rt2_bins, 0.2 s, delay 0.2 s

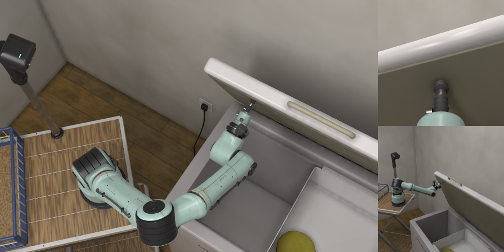R 822 -4 1312, 64 64 43, 72 -69 -4, 0. Camera 511 -693 2568, 6 45 -89, 98 -21 -4

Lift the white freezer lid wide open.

0 106 105 107 140 116 128 255
